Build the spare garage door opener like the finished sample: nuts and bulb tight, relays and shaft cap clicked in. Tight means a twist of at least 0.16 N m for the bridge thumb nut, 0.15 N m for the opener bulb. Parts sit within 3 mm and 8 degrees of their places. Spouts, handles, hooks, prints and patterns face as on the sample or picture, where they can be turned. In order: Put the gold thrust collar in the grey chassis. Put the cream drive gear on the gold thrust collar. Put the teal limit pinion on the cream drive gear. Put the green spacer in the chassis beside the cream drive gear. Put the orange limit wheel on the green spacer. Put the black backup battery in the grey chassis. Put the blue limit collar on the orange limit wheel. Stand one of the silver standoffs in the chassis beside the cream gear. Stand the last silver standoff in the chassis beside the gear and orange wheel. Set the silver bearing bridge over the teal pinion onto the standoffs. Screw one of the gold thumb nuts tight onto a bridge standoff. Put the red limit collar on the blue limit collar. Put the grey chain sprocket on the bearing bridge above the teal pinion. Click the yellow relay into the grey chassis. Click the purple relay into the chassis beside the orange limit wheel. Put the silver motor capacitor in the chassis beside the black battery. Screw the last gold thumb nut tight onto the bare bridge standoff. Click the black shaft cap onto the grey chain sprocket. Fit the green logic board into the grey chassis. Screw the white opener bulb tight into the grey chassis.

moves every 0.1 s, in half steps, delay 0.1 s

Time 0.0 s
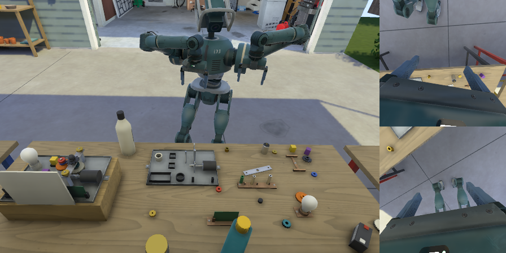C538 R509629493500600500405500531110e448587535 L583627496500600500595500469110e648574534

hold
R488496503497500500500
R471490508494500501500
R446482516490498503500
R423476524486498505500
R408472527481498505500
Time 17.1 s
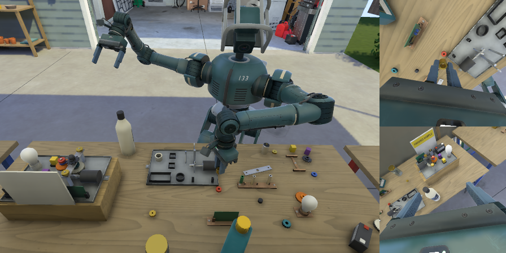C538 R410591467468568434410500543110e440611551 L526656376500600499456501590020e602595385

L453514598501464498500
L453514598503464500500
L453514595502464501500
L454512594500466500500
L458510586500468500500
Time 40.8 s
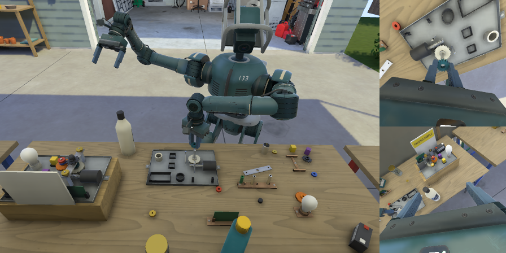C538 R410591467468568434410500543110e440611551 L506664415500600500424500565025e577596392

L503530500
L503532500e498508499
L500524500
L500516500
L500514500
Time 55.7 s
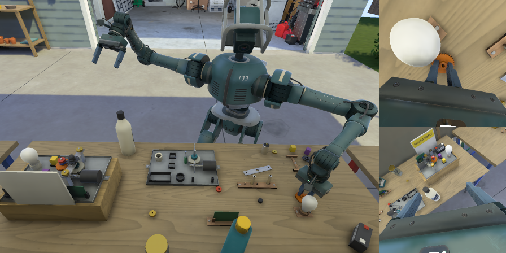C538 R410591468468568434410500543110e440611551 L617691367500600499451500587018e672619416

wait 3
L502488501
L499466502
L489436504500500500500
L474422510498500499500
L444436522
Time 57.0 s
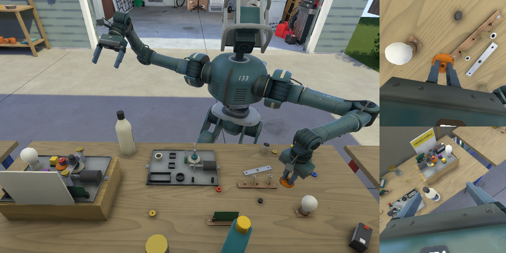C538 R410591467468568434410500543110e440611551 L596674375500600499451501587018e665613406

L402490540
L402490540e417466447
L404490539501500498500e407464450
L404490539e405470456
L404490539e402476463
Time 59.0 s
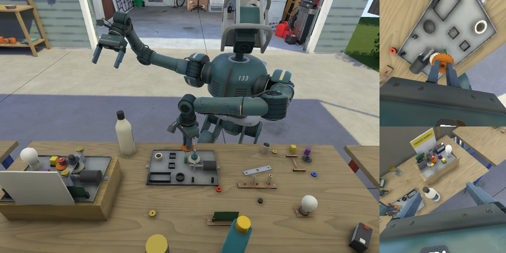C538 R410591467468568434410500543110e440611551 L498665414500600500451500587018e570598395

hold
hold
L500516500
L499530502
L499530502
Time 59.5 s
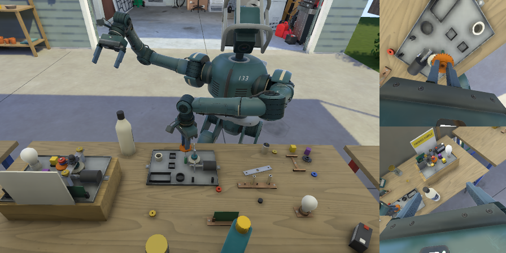C538 R410591467468568434410500543110e440611551 L497667415500600500451500587018e569599395

L498522499
L500518500
L500514500
L500508500
hold
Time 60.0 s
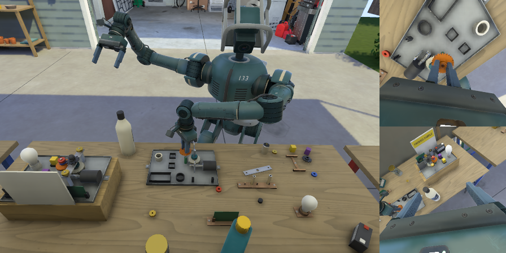C538 R410591467468568434410500543110e440611551 L497671415500600500451500587018e568602395

hold
L500490500
L500476500
L500468500
L500470500
L500480500
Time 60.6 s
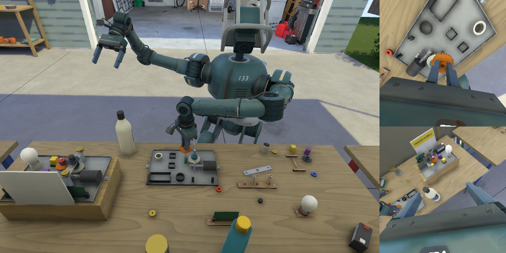C538 R410591467468568434410500543110e440611551 L497667415500600500451500587018e568600395

hold
L500500500
hold
L500502500
L500514500
L501526498
L501528498
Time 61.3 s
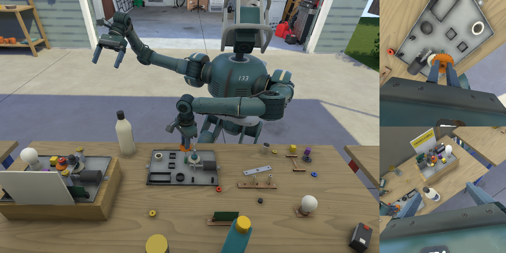C538 R410591467468568434410500543110e440611551 L497666415500600500451500587018e569599395

L500522500
L500518500
L500514500
hold
hold
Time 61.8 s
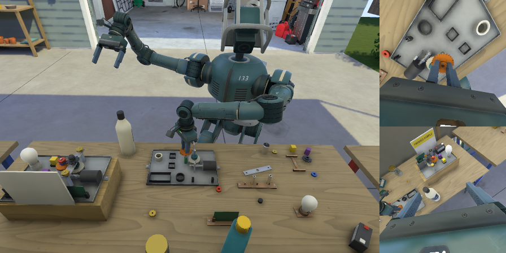C538 R410591467468568434410500543110e440611551 L497671415500600500451500587018e568602395

hold
L500490500
L500476500
L500466500
L500470500
L500482500
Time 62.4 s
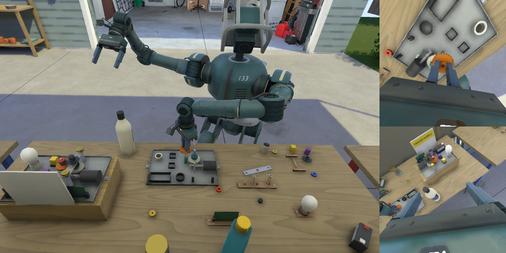C538 R410591467468568434410500543110e440611551 L497667415500600500451500587018e569600395

L500492500
hold
hold
L500514500
L500528500
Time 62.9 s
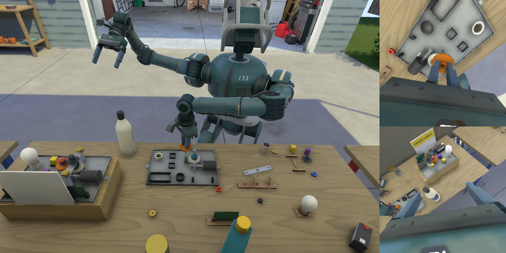C538 R410591467468568434410500543110e440611551 L497665415500600500451500587018e569599395

L500530500
L500520500
L500516500
L500514500
hold
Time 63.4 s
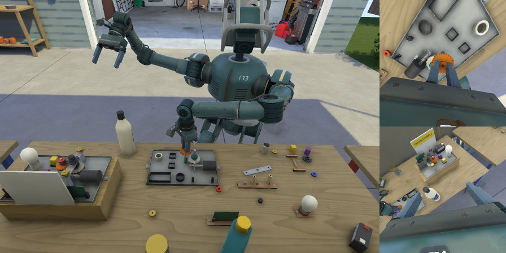C538 R410591467468568434410500543110e440611551 L497671415500600500451500587018e568602395

hold
hold
L498500499
L498504499
L498520499
L498536499
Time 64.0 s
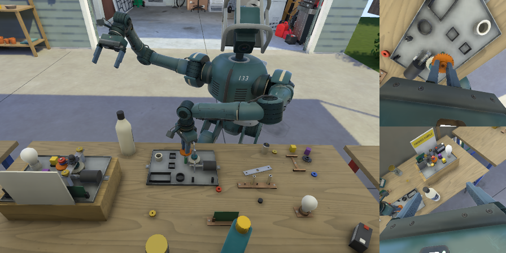C538 R410591467468568434410500543110e440611551 L497672415500600500451500587018e568602395

L498540499
L498534499500500500510
L498516499500500500509
L498506499
hold
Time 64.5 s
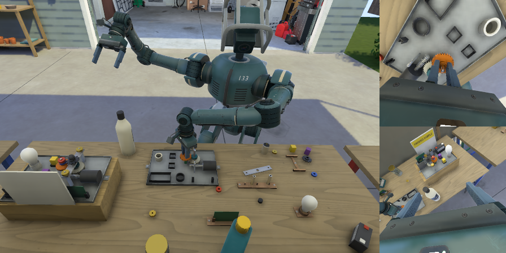C538 R410591467468568434410500543110e440611551 L497680415500600500451500587018e567606394

hold
hold
hold
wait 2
L500480500
L503456500
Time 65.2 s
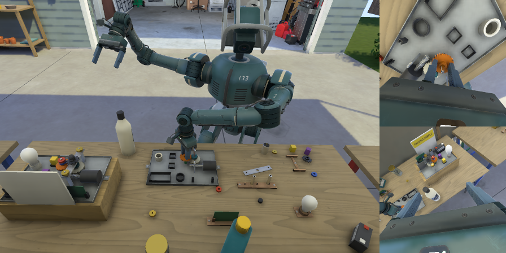C538 R410591467468568434410500543110e440611551 L497680415500600500451500587027e567607394

L513434493
L529426482500500500533e536454490
L556446468500498500500
L580474453500496500500
L590494446500494500500
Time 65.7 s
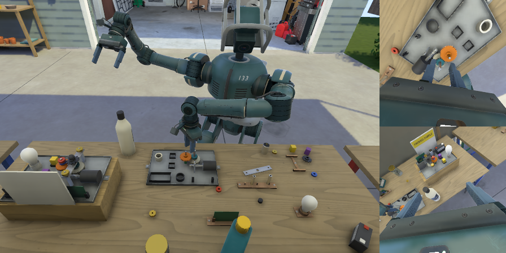C538 R410591467468568434410500543110e440611551 L503665411500600500451500587038e575598392

L592500445
L592502445501496498500
L592502445501496498500
L593500443500494500500
L594500444e600502499
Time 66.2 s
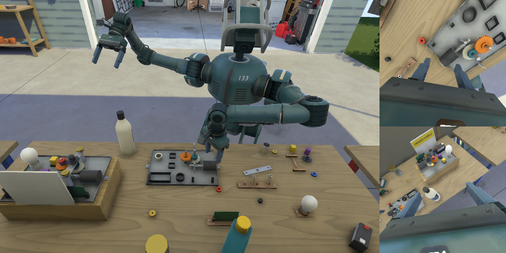C538 R410591467469568434410500543110e440611551 L527665397499600500447499585060e601598385

L593500446500496500500e595502506
L590500446501496498500
L592500445501494498500
L593502443
L593500443498496499500
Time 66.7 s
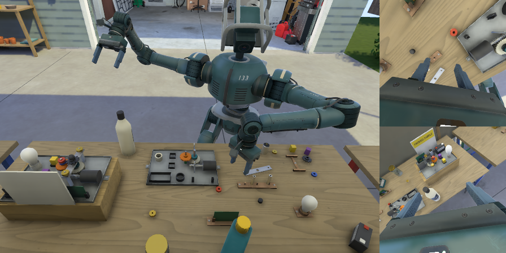C538 R410591467468568434410500543110e440611551 L552665382499600501443499582060e628600386

L592500445498496499500
L590500444500494500500
L590502444e564514532
L592502445500496500500e558514533
L592500445498496499500e549514531
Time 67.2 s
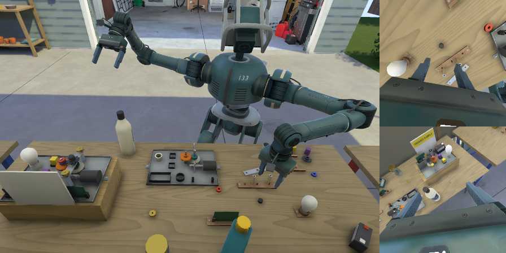C538 R410591467468568434410500543110e440611551 L577665367499600500440499580060e648605394

L593500443498494499500
L590500444
L590500444500496500500
L590500444500494500500
L593500443
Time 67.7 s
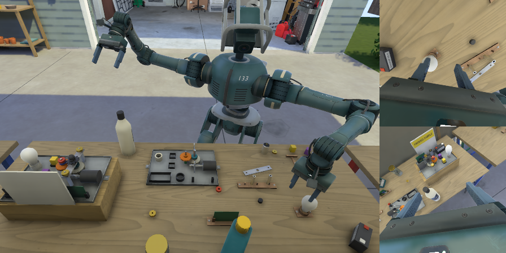C538 R410591467468568434410500543110e440611551 L600665354500600500437500578060e659610401

L593500443500496500500
L590502444500496500500
L591502442498494499500
L591500442e494494495
L590500444497496500500e489490489
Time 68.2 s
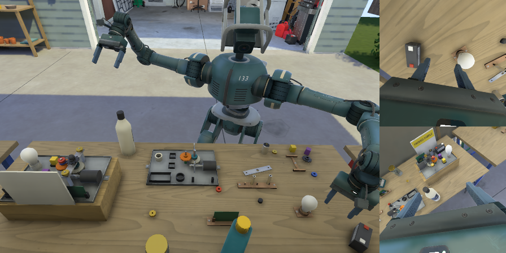C538 R410591467468568434410500543110e440611551 L627665337500600501433499574060e662612404

L586506445499496502500
L577518451500496500500
L549528467
L520534485498498499500
L504524495
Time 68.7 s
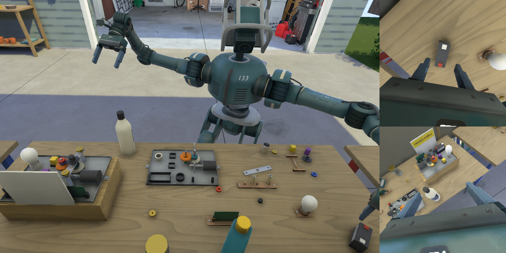C538 R410591467468568434410500543110e440611551 L648668325499600501431499572060e657611399

hold
hold
hold
L499516504
L497536508500498500500
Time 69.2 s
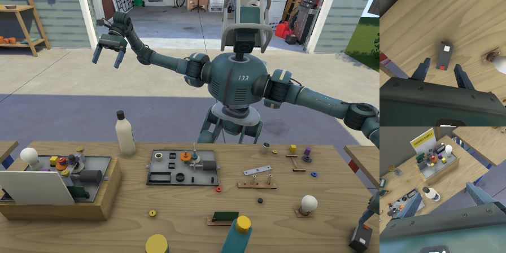C538 R410591467468568434410500543110e440611551 L648671324500600500430500572060e657612399

L497554508
L498560506500498500500
L499554504
L499542502
L498532499
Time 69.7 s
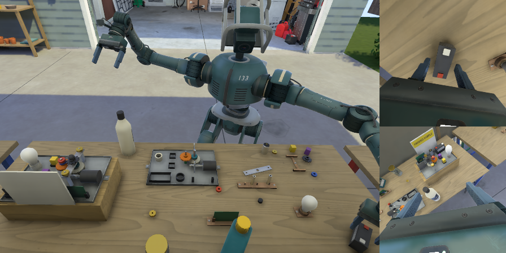C538 R410591467468568434410500543110e440611551 L648683326500600500430500571060e658615400

L500526500
L500514500
hold
L500500500
L500500500500500500468
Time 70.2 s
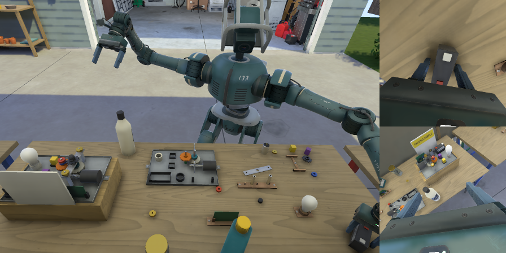C538 R410591467468568434410500543110e440611551 L648689326500600500430500571060e657617399

hold
hold
hold
hold
hold
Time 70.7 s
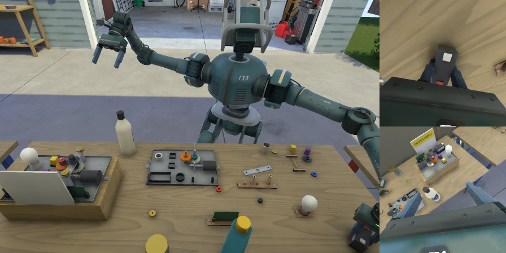C538 R410591467468568434410500543110e440611551 L648689326500600500430500571037e657617399

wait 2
L500486500
L500468500
L500446500
L500432500
L500440500
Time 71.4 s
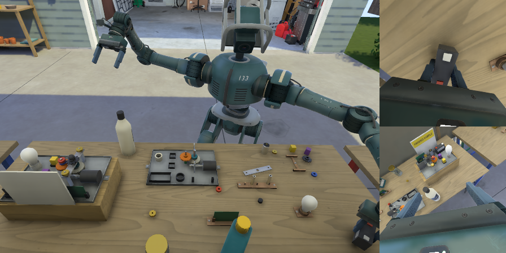C538 R410591467468568434410500543110e440611551 L648682326500600500429500571037e658615400

L500458500
L499480502
hold
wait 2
L500496500 B500499501
B499496504
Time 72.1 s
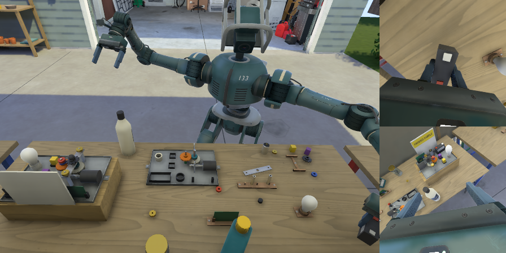C538 R410591467468568434410500543110e440611551 L648675326500600500430500571037e658613400

B499492508
B499487512
B499483516
B499480520
B499477524
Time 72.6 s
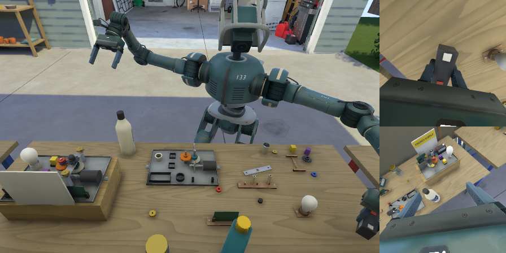C538 R407591465471568433408500540110e434611550 L649675332500600500427500568037e658613407

B499473527
B499469530
B499467532
B499465534
B499464536
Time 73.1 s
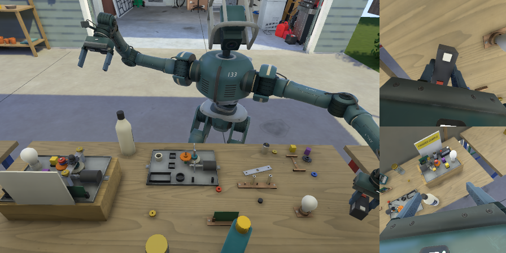C538 R399591457478568430405500530110e417611544 L654675349500600500420500561037e654613424

B499462538
B498461539
B498461539
B499461538
B499462538
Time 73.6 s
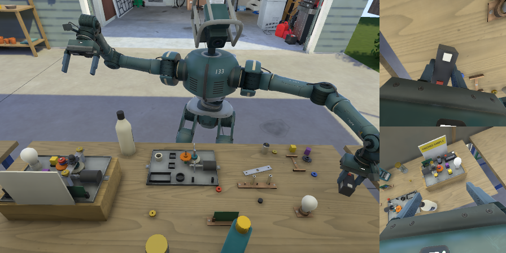C538 R389591444488568428401500517110e395611533 L656675373500600500413500549037e647613448

B499463537
B499465535
B499467533
B499469531
B499471528
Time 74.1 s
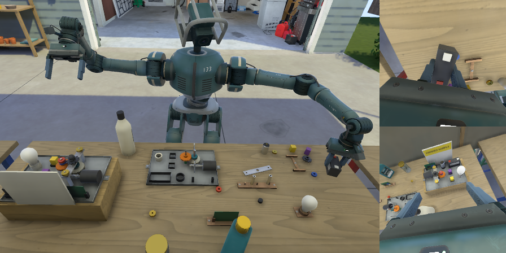C538 R382591431497568427400500504110e376611520 L656675396500600500407500537037e636613469

B498475525
B498478522
B499483517
B500487513
B500491509
